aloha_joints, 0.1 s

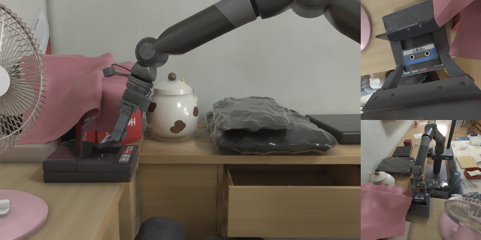R joints 22 52 12 65 -2 41 -16, 842 -193 109, 41 2 -91, 2 -100 -1, 99. Camera 665 712 329, 2 -98 -21, -100 -2 0
[0.380, 0.901, 0.201, 1.131, -0.040, 0.721, -0.284, 0.90]

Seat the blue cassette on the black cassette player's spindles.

[0.342, 0.992, 0.179, 0.992, -0.055, 0.791, -0.264, 0.85]
